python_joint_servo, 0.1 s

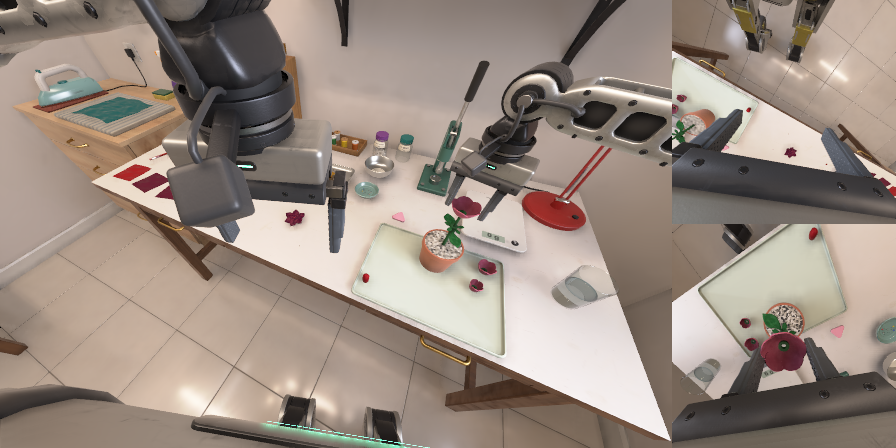R joints 91 46 -90 96 -89 91 -96, 472 -214 990, 0 0 -100, 56 83 0, 56. L joints 109 34 -78 130 -63 96 -81, 265 89 1111, 0 0 -100, 0 100 0, 110. Torso joints 437. Base. Camera 117 9 1307, 65 8 -75, 12 -99 0
right.servo_j([1.592, 0.798, -1.575, 1.669, -1.552, 1.580, -1.680])
right.gripper.move(0.056)
left.servo_j([1.900, 0.597, -1.362, 2.270, -1.106, 1.684, -1.412])
left.gripper.move(0.110)
torso.move(0.437)
base.move(0.000, 0.000, 0.000)

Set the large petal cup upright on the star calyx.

right.servo_j([1.588, 0.799, -1.577, 1.670, -1.556, 1.576, -1.680])
right.gripper.move(0.054)
